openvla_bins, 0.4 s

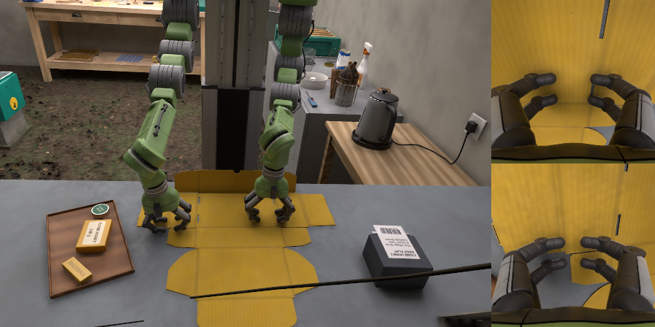R -207 176 950, 10 75 66, 99 -12 -1, 20, tips 18 -18 130, 18 18 130, -18 18 131, -18 -18 130. L 65 163 1007, -7 88 48, 100 3 9, 45, tips 19 31 130, 18 -31 130, -18 -31 131, -18 31 131. Base. Camera 674, 6 -84 -54

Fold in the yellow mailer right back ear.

137 129 130 128 129 128 40 128 128 128 128 128 128 128 128 128 128 128 128 128 128 128 128 128 128 149 128 129 128 128 128 128 128 128 128 128 128 128 128 128 128
